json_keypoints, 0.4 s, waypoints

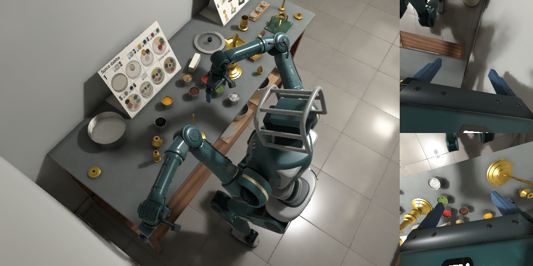R 407 -88 1032, 0 0 -100, 0 100 0, 110. L 234 539 1030, 0 0 -100, 0 100 0, 110. Base. Camera -21 667 2201, 27 -40 -88, -81 -59 2
{"right": {"points": [407.1, -87.8, 1151.8, 407.1, -152.9, 1031.9, 407.1, -22.9, 1031.8]}, "left": {"points": [234.4, 538.8, 1149.5, 234.3, 603.9, 1029.5, 234.3, 473.9, 1029.5]}, "base": [0.0, 0.0, 0.000]}

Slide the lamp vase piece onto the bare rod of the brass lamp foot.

{"right": {"points": [433.5, -72.2, 1140.6, 418.4, -115.3, 1020.8, 432.4, -26.4, 1020.9]}, "left": {"points": [234.5, 538.7, 1149.6, 234.4, 603.8, 1029.6, 234.4, 473.8, 1029.5]}, "base": [-0.2, -0.3, 0.000]}
